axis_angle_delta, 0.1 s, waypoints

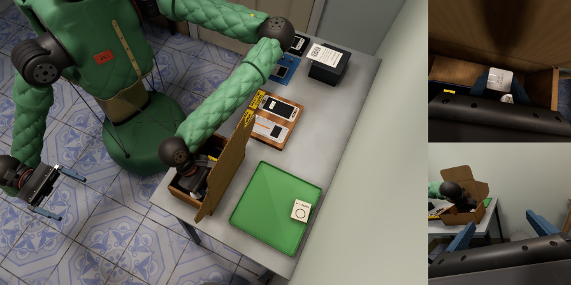R 574 -404 169, 88 46 -14, 47 -88 8, 110. L 787 -67 33, 52 19 -83, 34 -94 -1, 47. Base. Camera 1064 -232 996, -37 26 -89, 66 75 -6

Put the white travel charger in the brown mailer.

right position: 0.0 0.0 0.0; rotation: -0.59 -0.80 0.08 0.1
left position: 0.0 0.0 -1.1; rotation: -0.96 -0.24 -0.13 0.1; gripper: 4.4
base: 0.0 0.0 0.0
